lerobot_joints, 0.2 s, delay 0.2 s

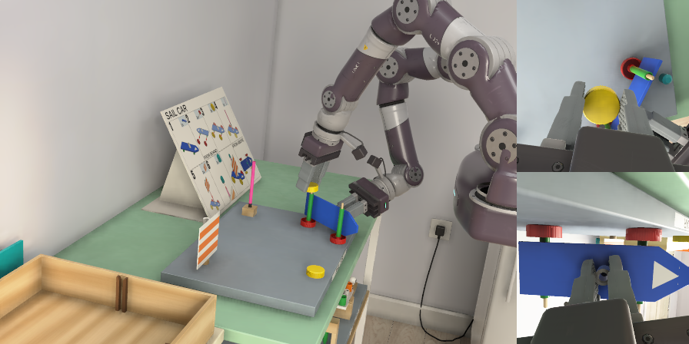R joints 20 60 30 112 -62 -77 145, 408 -110 72, 61 70 -38, -79 58 -21, 15. L joints -31 40 10 97 0 17 8, 477 -64 154, 24 -15 -96, -39 -92 4, 37. Torso joints 755. Base. Camera 153 1425 642, 28 -91 -30, -95 -31 9
{"right_j1.pos": 19.7, "right_j2.pos": 60.3, "right_j3.pos": 30.4, "right_j4.pos": 112.1, "right_j5.pos": -62.0, "right_j6.pos": -77.4, "right_j7.pos": 145.4, "right_grip.pos": 16, "left_j1.pos": -31.2, "left_j2.pos": 39.6, "left_j3.pos": 10.2, "left_j4.pos": 96.9, "left_j5.pos": 0.2, "left_j6.pos": 16.7, "left_j7.pos": 8.5, "left_grip.pos": 39, "t1.pos": 754.7, "forward.pos": 0.0, "left.pos": 0.0, "turn_left.pos": 0.0}

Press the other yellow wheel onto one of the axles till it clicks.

{"right_j1.pos": 19.7, "right_j2.pos": 60.3, "right_j3.pos": 30.4, "right_j4.pos": 112.0, "right_j5.pos": -62.0, "right_j6.pos": -77.5, "right_j7.pos": 145.4, "right_grip.pos": 0, "left_j1.pos": -38.0, "left_j2.pos": 46.2, "left_j3.pos": 7.9, "left_j4.pos": 87.2, "left_j5.pos": -7.3, "left_j6.pos": 21.0, "left_j7.pos": 17.8, "left_grip.pos": 28, "t1.pos": 754.7, "forward.pos": 0.1, "left.pos": 0.0, "turn_left.pos": 0.0}
